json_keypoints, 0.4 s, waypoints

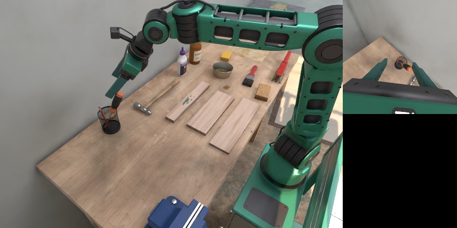R 866 238 288, 56 24 -79, 54 -83 13, 90. Camera 343 614 751, 42 -57 -71, -81 -59 0
{"arm": {"points": [798.8, 208.5, 382.8, 836.5, 283.2, 280.8, 895.9, 192.1, 295.0]}}

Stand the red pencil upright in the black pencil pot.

{"done": true}
